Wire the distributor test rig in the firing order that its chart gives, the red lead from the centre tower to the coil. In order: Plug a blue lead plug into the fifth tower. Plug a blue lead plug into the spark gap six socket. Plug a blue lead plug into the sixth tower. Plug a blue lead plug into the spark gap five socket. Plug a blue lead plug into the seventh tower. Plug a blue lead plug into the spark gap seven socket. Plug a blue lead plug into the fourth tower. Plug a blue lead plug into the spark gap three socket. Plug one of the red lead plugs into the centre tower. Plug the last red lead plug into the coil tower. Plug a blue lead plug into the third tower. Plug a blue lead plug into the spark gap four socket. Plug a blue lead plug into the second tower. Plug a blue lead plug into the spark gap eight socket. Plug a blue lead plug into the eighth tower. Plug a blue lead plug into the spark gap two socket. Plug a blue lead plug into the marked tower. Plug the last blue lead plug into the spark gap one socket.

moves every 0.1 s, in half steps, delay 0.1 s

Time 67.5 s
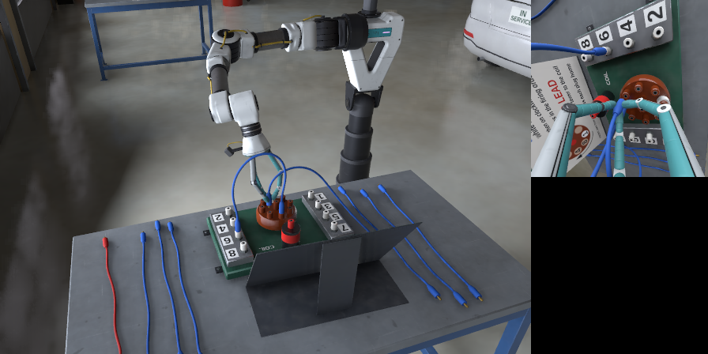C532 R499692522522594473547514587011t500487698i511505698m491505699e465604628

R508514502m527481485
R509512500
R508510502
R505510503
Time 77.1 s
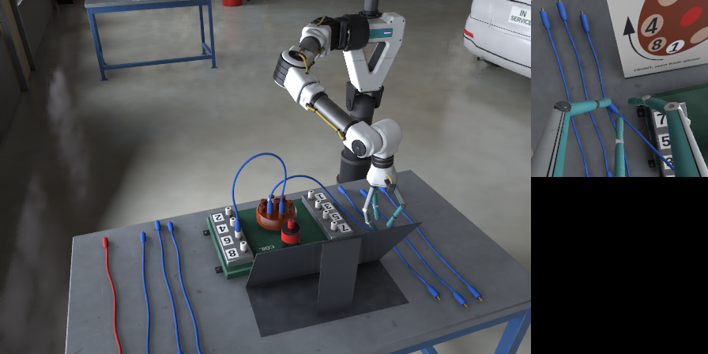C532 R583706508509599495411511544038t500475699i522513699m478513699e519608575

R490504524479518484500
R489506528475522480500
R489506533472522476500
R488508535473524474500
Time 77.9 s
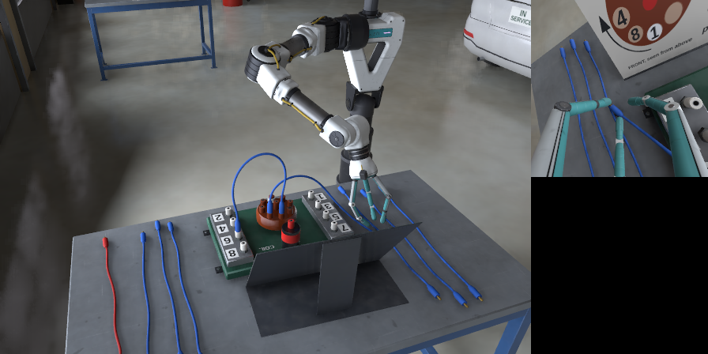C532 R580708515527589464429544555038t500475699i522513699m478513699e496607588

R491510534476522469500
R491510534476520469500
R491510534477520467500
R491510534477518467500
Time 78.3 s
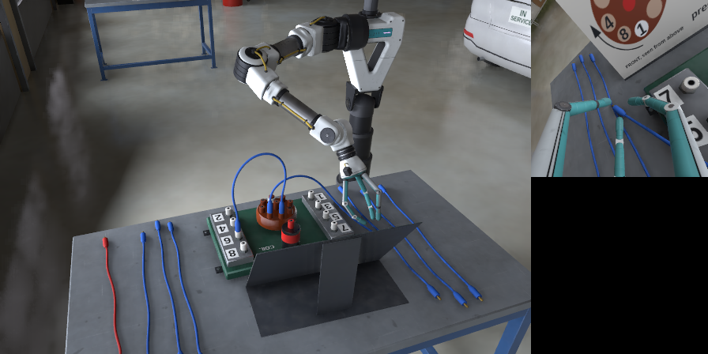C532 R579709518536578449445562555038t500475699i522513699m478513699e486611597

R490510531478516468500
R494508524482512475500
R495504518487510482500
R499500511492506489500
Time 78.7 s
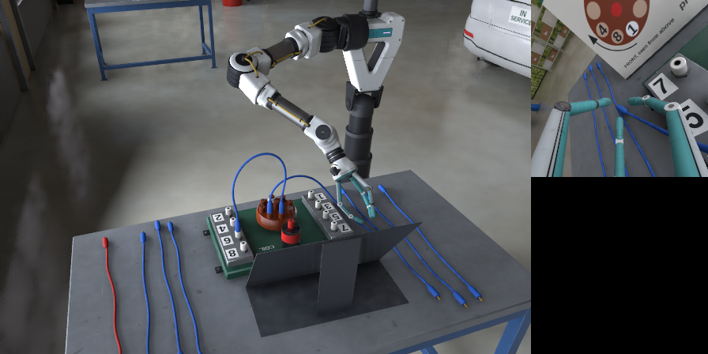C532 R578710522544564437461576552038t500475699i522513699m478513699e479618606

hold
R501498503
hold
hold
R507502499500498500500t500502500i498499500m502499500
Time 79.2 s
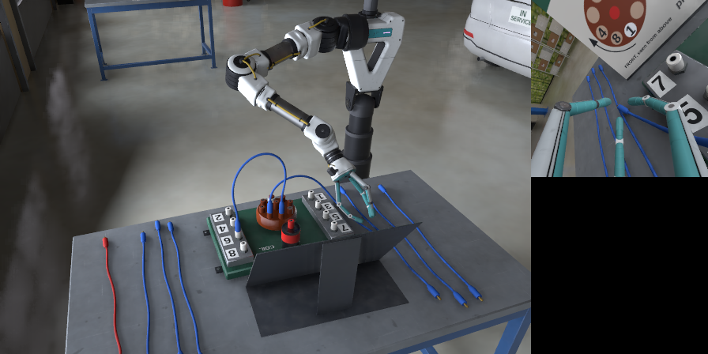C532 R577710523545561435465579551038t500475699i522513699m478513699e478621608

R516508495i496498499m504498499
R529516488500494500500t500511497i485491495m515491495
R541524483500492500500t500500501i499500500m501500500e529510466
R547530480500490500500t500508498i491495497m510494497
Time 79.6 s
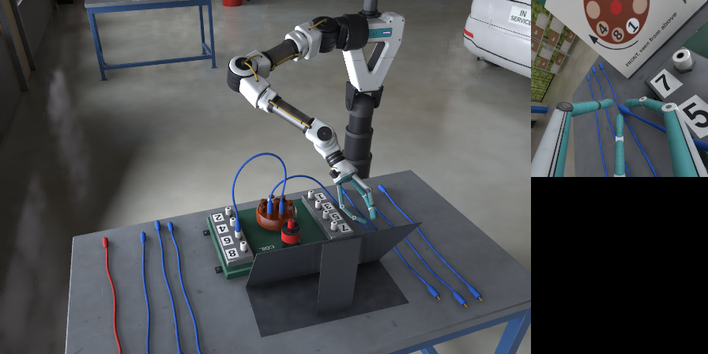C532 R580712521546562436464579550018t500482697i512507696m487507697e479621607

R550530479500490500500t500496502i506504503m494503503
R541526483e529524475
R531518489499496502500
R516510495t500499500
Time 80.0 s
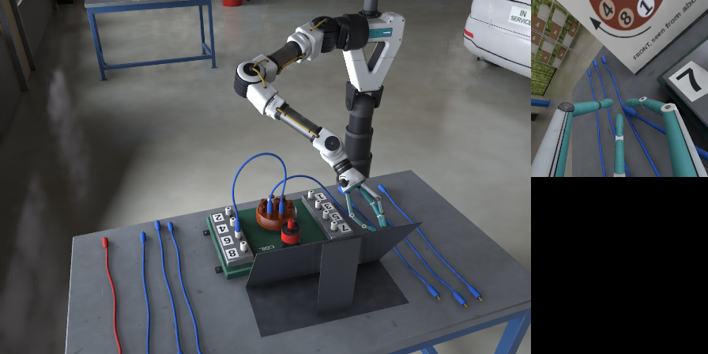C532 R588718518549562439462579548029t500479700i518511699m482510699e486625600

hold
hold
hold
hold
R503514504498498499500e499516506
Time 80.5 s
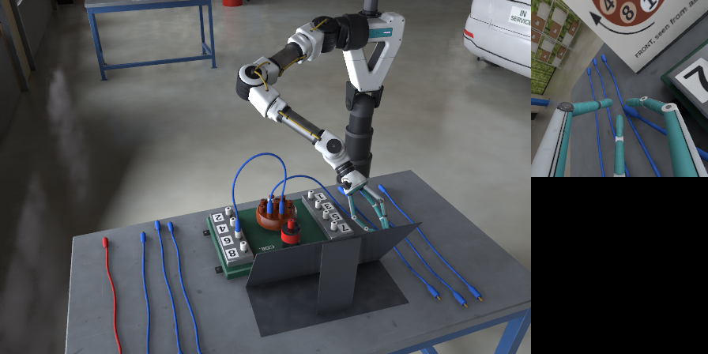C532 R589718517549562438461579548030t500479699i518511699m482510700e487626599

R503530504e502532510
R503542504e504544514
R503540504t500502500i498498500m502499500e504544514
R501530503t500503499i496497499m505498499e502534513
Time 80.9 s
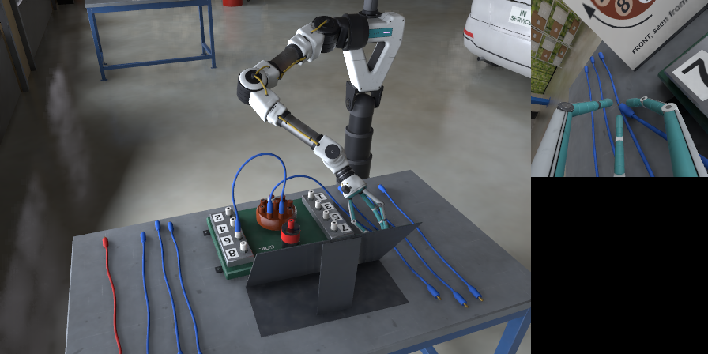C532 R589724517550561439461579547029t500479699i518510699m482510700e487632601

R500518504t500507498i491494497m510494497e499522511
R500508504t500503500i497499500m503498500e498514508
R500504504500500500500t500502501i502502501m498502501e499510506
Rt500500501i497500500m503500500
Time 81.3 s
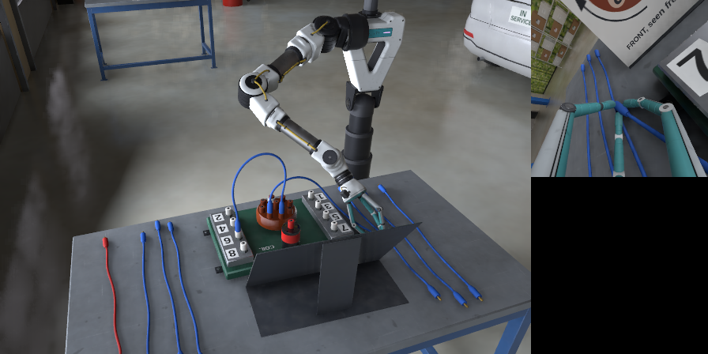C532 R589727517550561439461579547019t500484699i515507699m487506699e488635602

Rt500506498i488494496m510496497
Rt500511496i482490494m517493495
Rt500507498i488494496m512496497
R503498504t500507497i484493494m516494494
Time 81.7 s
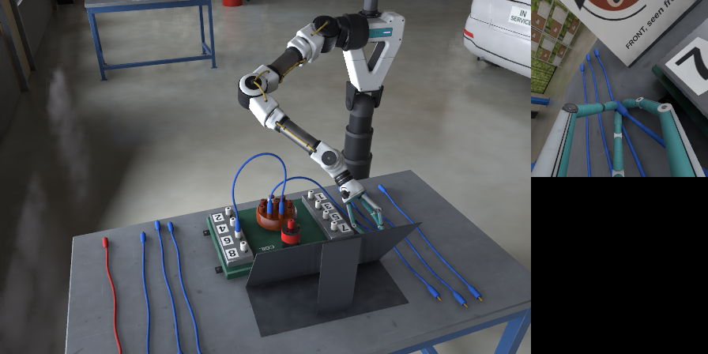C532 R589727518550561439461579547012t500489697i513505698m488503699e487636603

Rt500507498i483493494m517494494
R501500503
R501498503
Rt500508497i482492493m518493493
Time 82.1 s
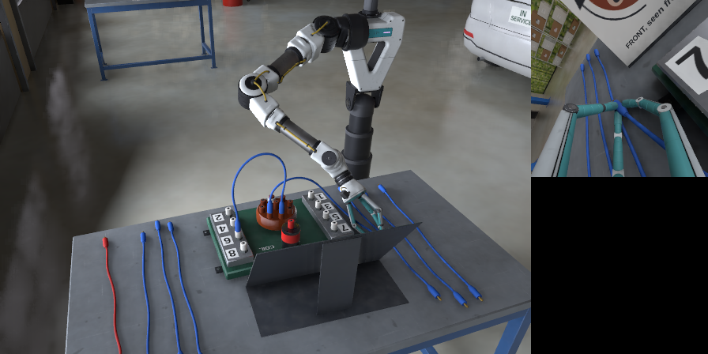C532 R589727518550561439461579547011t500490697i512504698m488503699e487636603

R501494503
R504480502
R504464500
R504446500
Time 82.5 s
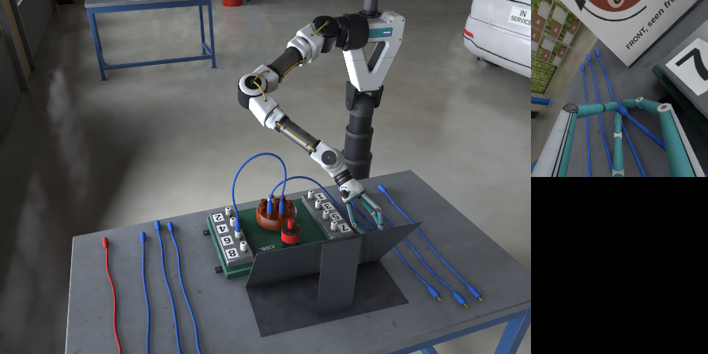C532 R589726518550561439461579547011t500490697i512504698m488503699e487636603

R502440501
R501452503
hold
hold
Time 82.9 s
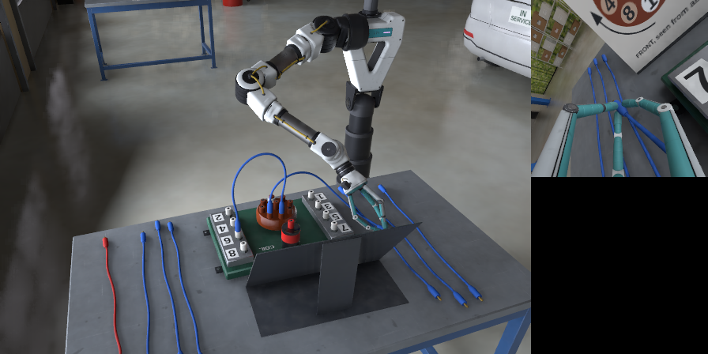C532 R589717517550561439461579547009t500492696i512504698m488502698e485631603

Rt500505499
hold
Ri482494493m518495493
Rt500506498
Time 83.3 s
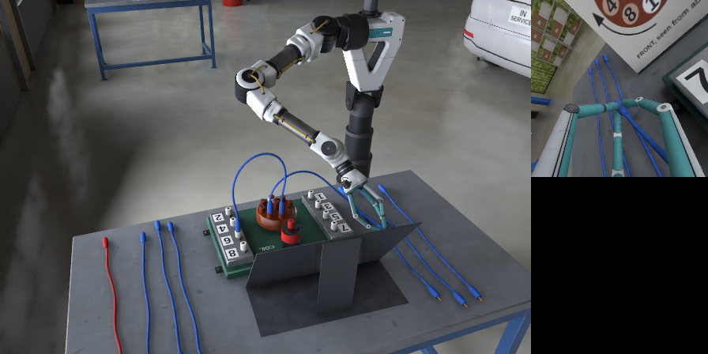C532 R589717517550561439461579547010t500492697i512504698m488502698e485631603

Rm519495493
R501496503
R498492504502500505500i481494493
R493486505504498514500t500505498e501466485
R484478505507496524500
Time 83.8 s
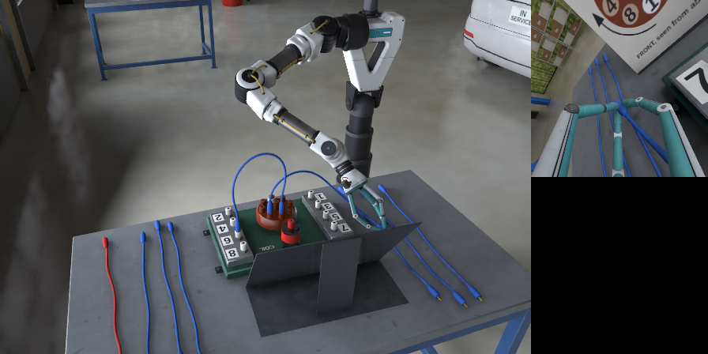C532 R588717517549562439460578548009t500492697i512504698m488503698e485629602

R476472507512492533500
R470468509512490541500
R468464510515490544500
R469464511517488545500m519495493
